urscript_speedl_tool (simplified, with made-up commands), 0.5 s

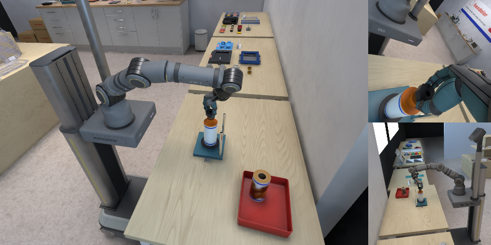R 77 510 691, 0 100 0, -42 0 91, 33, tips 13 16 105, 17 62 105, 4 62 105. Base. Camera 708, -4 63 78, 100 6 0

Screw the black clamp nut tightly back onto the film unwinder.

speedl(in_tool([0.000, 0.001, 0.013, 0.00, 0.00, 0.00]), a=5)
rq_move(197)
set_thumb([0.000, 0.000, 0.000])
set_index([0.000, 0.000, 0.000])
set_middle([0.000, 0.000, 0.000])
set_base([0.000, 0.000, 0.000])
